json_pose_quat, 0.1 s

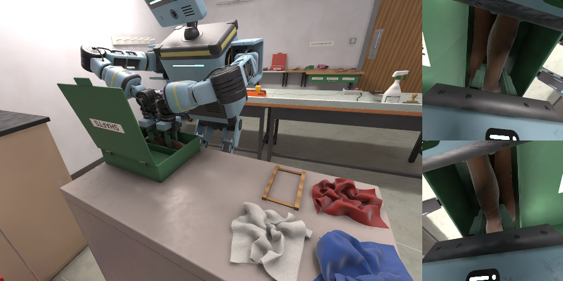R 351 -97 27, 0 0 -100, 100 -1 0, 30. L 352 6 27, 1 0 -100, -100 1 -1, 30. Base. Camera 946 548 420, -78 -45 -44, -47 88 -5
{"right": {"position": [0.351, -0.097, 0.027], "rotation": [0.002, -0.709, -0.705, -0.001], "gripper": 0.030}, "left": {"position": [0.352, 0.006, 0.027], "rotation": [0.003, -0.703, 0.711, -0.002], "gripper": 0.030}, "base": [0.000, 0.000, 0.000]}

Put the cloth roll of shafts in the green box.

{"right": {"position": [0.351, -0.097, 0.028], "rotation": [0.002, -0.709, -0.706, -0.001], "gripper": 0.042}, "left": {"position": [0.352, 0.006, 0.026], "gripper": 0.033}}
